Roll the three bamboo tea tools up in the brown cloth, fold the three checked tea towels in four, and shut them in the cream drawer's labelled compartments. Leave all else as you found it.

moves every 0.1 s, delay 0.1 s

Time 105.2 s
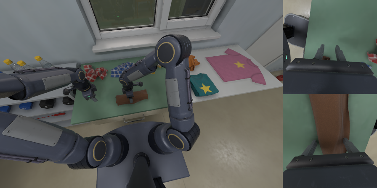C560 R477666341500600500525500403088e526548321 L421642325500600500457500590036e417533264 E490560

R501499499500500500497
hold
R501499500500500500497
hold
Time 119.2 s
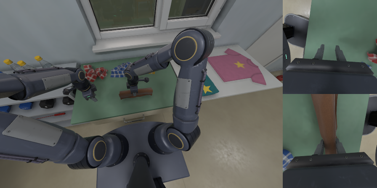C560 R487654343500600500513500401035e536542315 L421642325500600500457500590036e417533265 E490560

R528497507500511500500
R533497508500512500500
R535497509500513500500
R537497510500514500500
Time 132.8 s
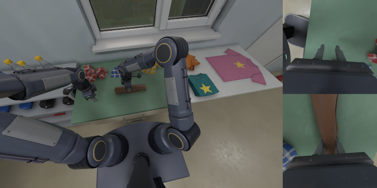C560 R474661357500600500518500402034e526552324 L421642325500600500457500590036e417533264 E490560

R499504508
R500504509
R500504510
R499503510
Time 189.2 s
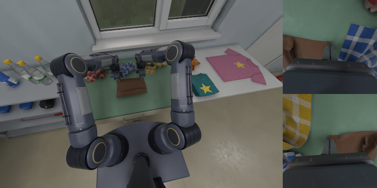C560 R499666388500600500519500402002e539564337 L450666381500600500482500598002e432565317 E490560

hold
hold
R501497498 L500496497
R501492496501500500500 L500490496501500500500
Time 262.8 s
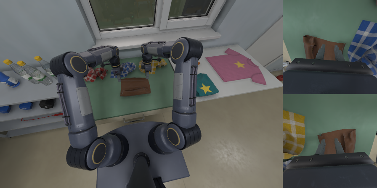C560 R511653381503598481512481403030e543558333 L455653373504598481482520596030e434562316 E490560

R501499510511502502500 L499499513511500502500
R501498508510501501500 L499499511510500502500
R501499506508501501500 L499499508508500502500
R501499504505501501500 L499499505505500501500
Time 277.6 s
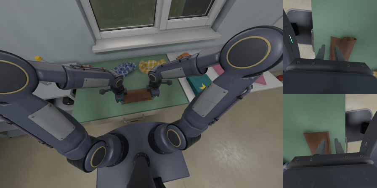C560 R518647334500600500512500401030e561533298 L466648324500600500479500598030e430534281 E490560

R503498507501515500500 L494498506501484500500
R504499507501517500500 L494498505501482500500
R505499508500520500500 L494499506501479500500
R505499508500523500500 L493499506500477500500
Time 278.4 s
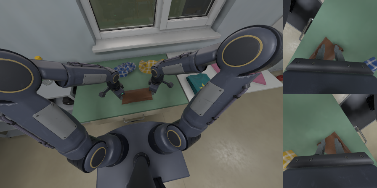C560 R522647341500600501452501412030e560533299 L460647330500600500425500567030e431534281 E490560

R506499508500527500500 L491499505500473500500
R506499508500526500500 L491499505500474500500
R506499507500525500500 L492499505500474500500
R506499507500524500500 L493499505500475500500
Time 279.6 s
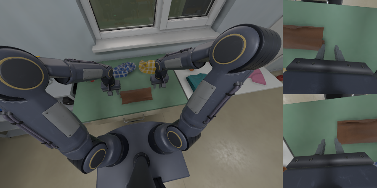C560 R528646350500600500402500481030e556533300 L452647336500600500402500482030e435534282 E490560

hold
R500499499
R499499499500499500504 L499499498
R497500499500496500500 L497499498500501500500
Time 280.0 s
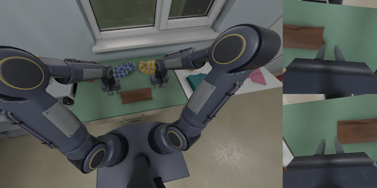C560 R528646350500600500402500482030e556533300 L452647336500600500402500482030e435534282 E490560

R493500499500492500509 L494499498500502500500
R490500500500488500500 L491498498500503500500
R487501500500485500505 L490497497501503500500
R485501500500482500500 L488497497501504500500
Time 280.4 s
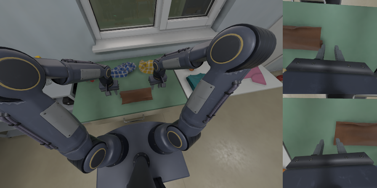C560 R525647350500600500405500468044e555534301 L449646335500600500401500485030e434533281 E490560

R483501499500479500505 L486498497500504500500
R481501500500477500500 L484497497500505500500
R480502500500476500505 L484497496500505500500
R479502500501475501500 L483497495500505500500
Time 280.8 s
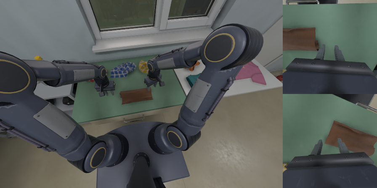C560 R517648350500600500420500440054e553535305 L443645334500600500400500492030e430533278 E490560

R478502500501474501505 L482497496500506500500
R478502500500474500500 L482496496500506501500
R478503500500473500504 L481496496500506501500
R478503500500474500500 L482497496500506500500
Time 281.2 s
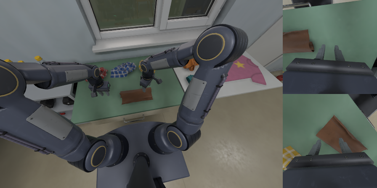C560 R508649350500600500450500414063e550537309 L435644332500600500400500500030e426533275 E490560

R479502499500475500504 L483497496500505500500
R479502499500476500500 L483496496500505500500
R480503500500477500500 L484496496500505500500
R482504500500480500500 L486498497500504500500
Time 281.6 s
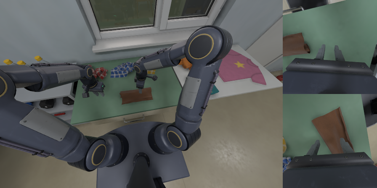C560 R498650350500600500485500401067e546540314 L428643331500600500400500509030e423533272 E490560

R484504499500482501504 L487498497500504501500
R487503499500484501500 L489497497500504501500
R489504499500488500500 L491497498500503500500
R491504499500492500500 L493498498500502500500
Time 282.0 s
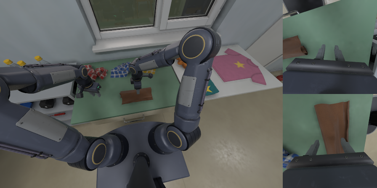C560 R492652350500600500511500401071e543543318 L422642330500600500401500515030e421533270 E490560

R493505499500494500500 L495499498
R496506499 L498499499500501500500
R497508499
R498511499
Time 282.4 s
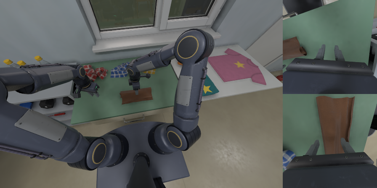C560 R489655350500600500519499402071e541545320 L420642330500600500401500517030e421533269 E490560

R498513499
R498514499
R499515499
R499514499
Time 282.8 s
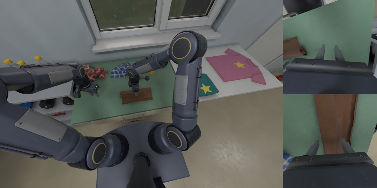C560 R488661350500600499518499402071e538548323 L420642330500600500401500517030e421533269 E490560

R499512499
R499508499
R500505499
hold
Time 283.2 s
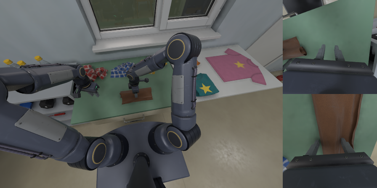C560 R487666350500600499518499402071e535550325 L420642330500600500401500517030e421533269 E490560

R501501499501500500496
hold
hold
hold
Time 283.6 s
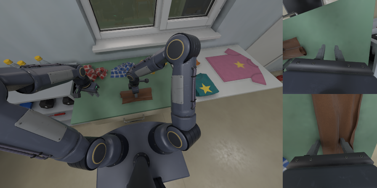C560 R487666350500600500518500402067e535550325 L420642330500600500401500517030e421533269 E490560

R500499500500500500496 L500499499
hold
R501500499500500501496
R501500499
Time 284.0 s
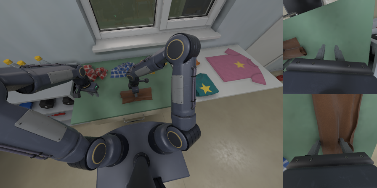C560 R487666350500600500518500402059e535550325 L420642330500600500401500517030e421533269 E490560

R501500500500500500497
hold
R500499499500500500496
hold
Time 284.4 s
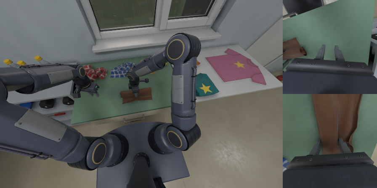C560 R487666350500600500518500402052e535550325 L420642330500600500401500517030e421533269 E490560

R500500499501500500496
hold
R501500500500500500496
hold
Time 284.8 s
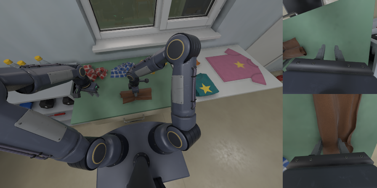C560 R487666350500600500518500402044e535550325 L420642330500600500401500517030e421533269 E490560

R501500499500500500496
hold
hold
hold
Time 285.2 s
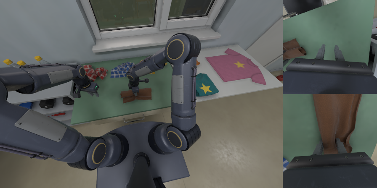C560 R487666350500600500518500402040e535550325 L420642330500600500401500517030e421533269 E490560

hold
hold
hold
hold
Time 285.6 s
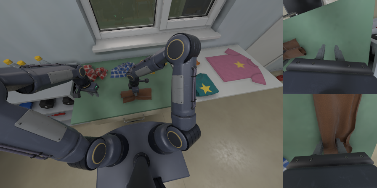C560 R487666350500600500518500402040e535550325 L420642330500600500401500517030e421533269 E490560

hold
hold
hold
hold
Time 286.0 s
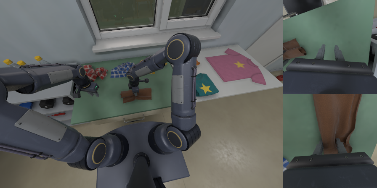C560 R487666350500600500518500402040e535550325 L420642330500600500401500517030e421533269 E490560

hold
hold
hold
hold
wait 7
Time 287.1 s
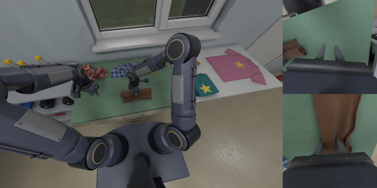C560 R487666350500600500518500402040e535550325 L420642330500600500401500517030e421533269 E490560

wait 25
R500500500500500500496
hold
hold
hold
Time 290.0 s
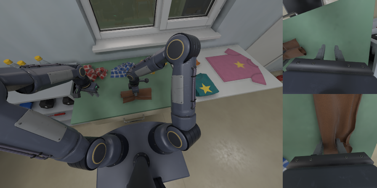C560 R487666350500600500518500402036e535550325 L420642330500600500401500517030e421533269 E490560

R501499499501500500496
hold
R500500499500500500496
hold
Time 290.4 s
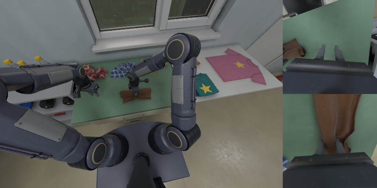C560 R487666349501600500518500402033e535550325 L420642330500600500401500517030e421533269 E490560

hold
R500499503501500501500
hold
hold
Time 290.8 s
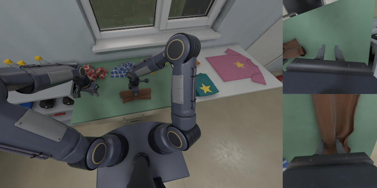C560 R487666349500600499518499402032e535550325 L420642330500600500401500517030e421533270 E490560

hold
hold
hold
hold
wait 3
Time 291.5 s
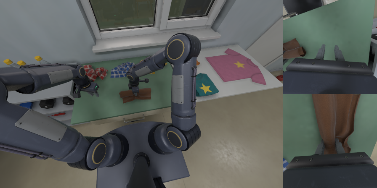C560 R487666349500600499518499402032e535550325 L420642330500600500401500517030e420533270 E490560

hold
L501499499
hold
hold
L501500500
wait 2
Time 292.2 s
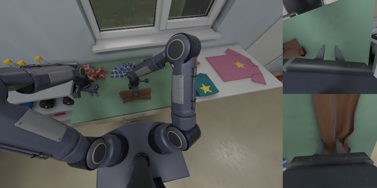C560 R487666349500600499518499402032e535550325 L420642330500600500401500517030e421533270 E490560

L501499499
hold
hold
hold
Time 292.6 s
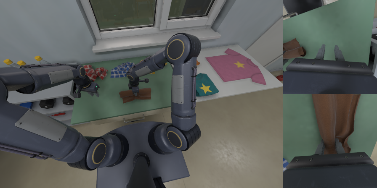C560 R487666350500600499518499402032e535550325 L421642330500600500401500517030e421533270 E490560

hold
hold
hold
R501498501
R501497501
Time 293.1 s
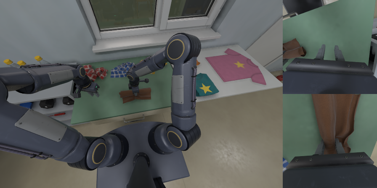C560 R487666349500600499518499402032e535550325 L421642330500600500401500517030e421533270 E490560

R501495502
R501494502
R501495502
R501495502
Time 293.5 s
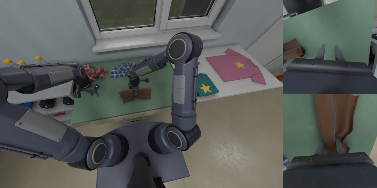C560 R488664349500600499519499402032e536550325 L421642330500600500401500517030e421533270 E490560

R501494502
R502493502
R503494502
R504495502
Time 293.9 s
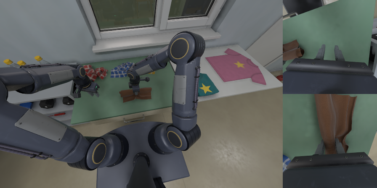C560 R488662350500600499518499402032e537549324 L421642330500600500401500517030e421533270 E490560

R505495502
R507494503
R510493504
R513493504
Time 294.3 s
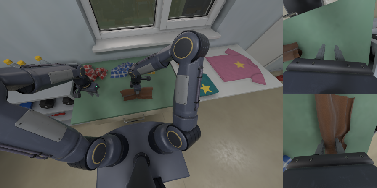C560 R491661350500600499518499402032e539547323 L421642330500600500401500517030e421533270 E490560

R515494504
R517494505
R518494506501500500506
R519495506
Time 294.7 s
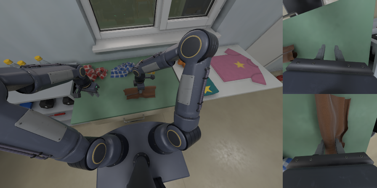C560 R498659352500600499518499402032e544546321 L421642330500600500401500517030e421533270 E490560

R519495505
R519495505
R518495506
R518495506
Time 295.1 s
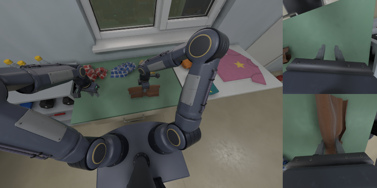C560 R506657353500600499519499402032e550544319 L421642330500600500401500517030e420533270 E490560

R520495506
R521496506
R523496507
R524495507
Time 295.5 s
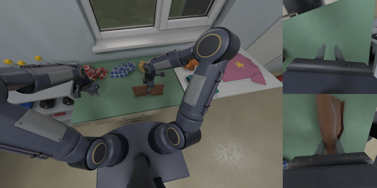C560 R514656355500600499519499402032e555543317 L421642330500600500401500517030e420533270 E490560

R525495507
R526496507
R525496508
R525496508
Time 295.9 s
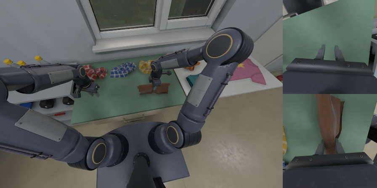C560 R525655357500600499519499402032e561542314 L421642330500600500401500517030e420533270 E490560

R524496507
R522496507
R520496507
R518497506
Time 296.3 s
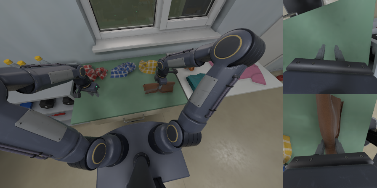C560 R535654359500600499519499402032e566542312 L421642330500600500401500517030e420533270 E490560

R515497505
R511497505
R508497504
R504498503
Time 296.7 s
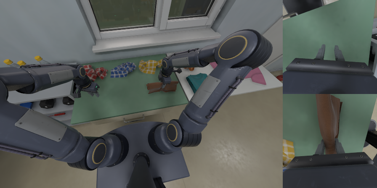C560 R541653360500600499519499402032e569542310 L420642330500600500401500517030e420533270 E490560

hold
hold
hold
hold
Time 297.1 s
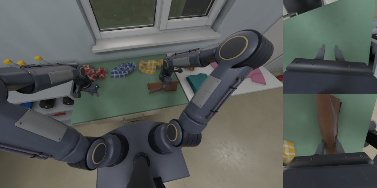C560 R542653360500600499518499402032e569542310 L421642330500600500401500517030e420533270 E490560

hold
hold
hold
hold
hold
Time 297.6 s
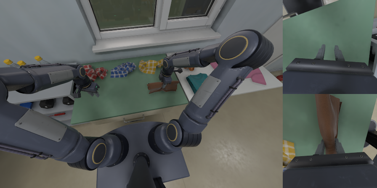C560 R542653360500600499518499402032e569542310 L421642330500600500401500517030e420533270 E490560

hold
hold
hold
hold
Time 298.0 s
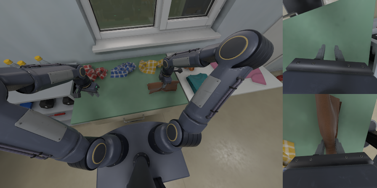C560 R541653361500600500518500402032e569542310 L421642330500600500401500517030e420533270 E490560

hold
hold
hold
hold
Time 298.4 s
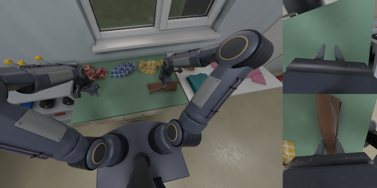C560 R541653361500600500518500402032e569542310 L421642330500600500401500517030e420533270 E490560

hold
hold
hold
hold
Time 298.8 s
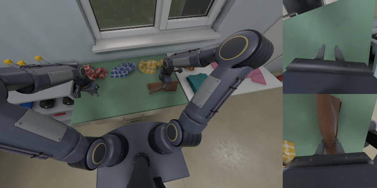C560 R541653361500600500518500402032e569542310 L421642330500600500401500517030e420533270 E490560

hold
R500499501500500500506
R500499500500500500500
hold
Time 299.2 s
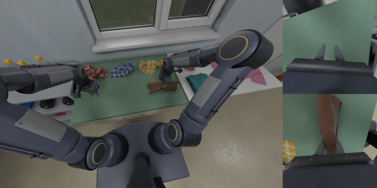C560 R541653361500600500518500402031e569542310 L421642330500600500401500517030e420533269 E490560

hold
hold
hold
hold
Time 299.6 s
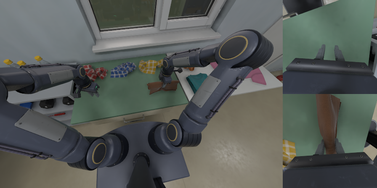C560 R541653361500600500518500402031e569542310 L421642330500600500401500517030e420533269 E490560

hold
hold
hold
hold
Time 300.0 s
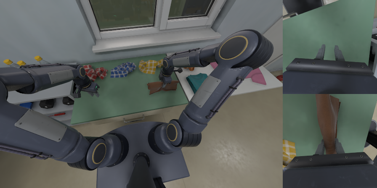C560 R541653361500600500518500402031e569542310 L421642330500600500401500517030e420533269 E490560

hold
R502501499
R503503499
R505505498
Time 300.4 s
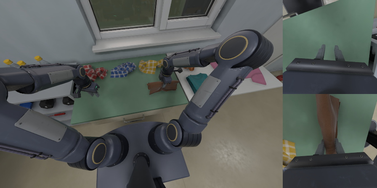C560 R542653361500600500518500402031e569542310 L421642330500600500401500517030e420533269 E490560

R506506498
R506507498
R506507497
R505506497
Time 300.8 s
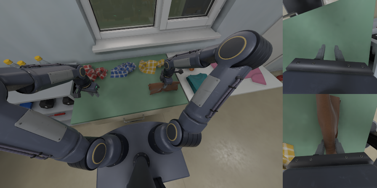C560 R544656361500600500518500402031e570543311 L421642330500600500401500517030e420533269 E490560

R504505497
R504504495
R503502493
R503501490
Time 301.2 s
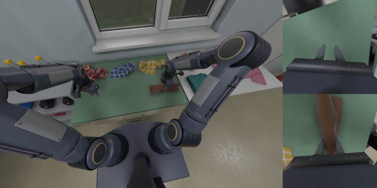C560 R546659359500600500518500402031e571543311 L421642330500600500401500517030e420533269 E490560

R503502488
R503502487
R504501486
R504501484
